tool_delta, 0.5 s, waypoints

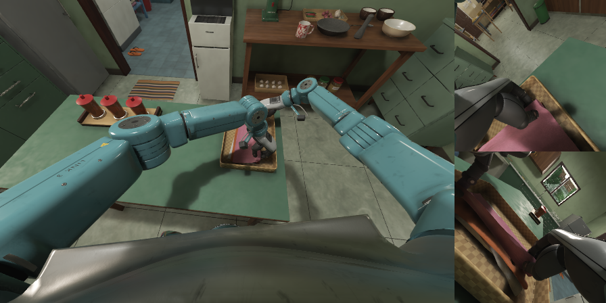R 145 524 486, -24 96 13, -96 -25 8, 0, tips 17 44 121, 21 58 125, 4 55 124. L 116 522 292, -26 97 3, -96 -26 10, 0, tips 17 -43 122, 21 -57 125, 4 -56 124. Base. Camera 1348, 0 86 51, 100 0 0

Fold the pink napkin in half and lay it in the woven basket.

R500500500500500500525t499481503i500511500m500513501 L500500500500500500525t498518503i500488501m500488502 B500501500
